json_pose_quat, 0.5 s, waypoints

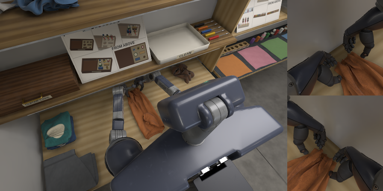R 649 -73 53, -7 21 -97, 95 30 -1, 40, tips 15 19 124, 21 74 125, 4 74 125, -13 75 122, -28 77 109. L 640 29 54, -4 -22 -97, -98 18 0, 40, tips 15 -19 125, 21 -74 125, 4 -75 125, -13 -75 122, -27 -77 109. Base. Camera -43 194 1063, 50 -22 -84, -43 -90 -1
{"right": {"position": [0.649, -0.073, 0.053], "rotation": [0.093, -0.589, -0.800, -0.063], "gripper": 0.040, "thumb": [0.015, 0.019, 0.124], "index": [0.021, 0.074, 0.125], "middle": [0.004, 0.074, 0.125], "ring": [-0.013, 0.075, 0.122], "little": [-0.028, 0.077, 0.109]}, "left": {"position": [0.640, 0.029, 0.054], "rotation": [0.087, 0.636, -0.764, 0.070], "gripper": 0.040, "thumb": [0.015, -0.019, 0.125], "index": [0.021, -0.074, 0.125], "middle": [0.004, -0.075, 0.125], "ring": [-0.013, -0.075, 0.122], "little": [-0.027, -0.077, 0.109]}, "base": [0.000, 0.000, 0.000]}

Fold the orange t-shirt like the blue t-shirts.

{"right": {"position": [0.650, -0.071, 0.020], "rotation": [0.089, -0.589, -0.801, -0.065], "index": [0.021, 0.074, 0.126], "ring": [-0.012, 0.075, 0.122]}, "left": {"position": [0.643, 0.024, 0.021], "index": [0.021, -0.074, 0.126], "middle": [0.004, -0.074, 0.126], "ring": [-0.013, -0.074, 0.122]}}
